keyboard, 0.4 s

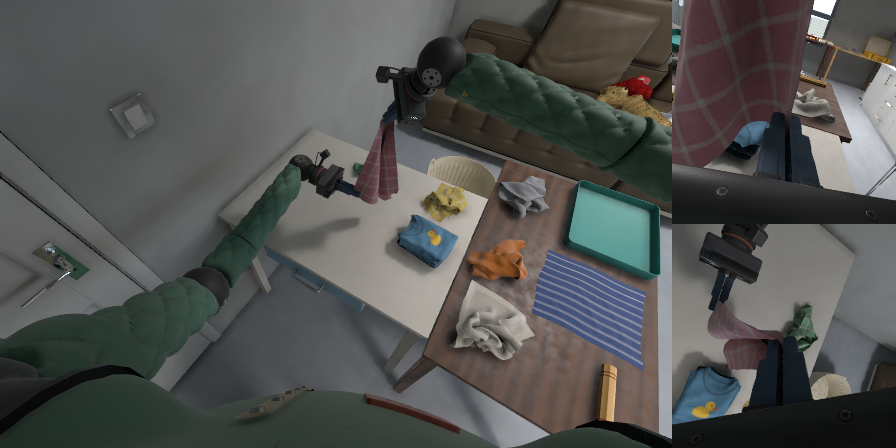R 133 449 666, -31 85 43, -9 -48 87, 2. L 65 704 640, 89 8 -46, -45 -5 -89, 2. Base. Head 6 53. Camera 1688, 0 81 59, 100 0 0

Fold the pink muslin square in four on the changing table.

R> a2 f2 s4 e1 z4 L> a7 r2 w2 i2 j2 x2
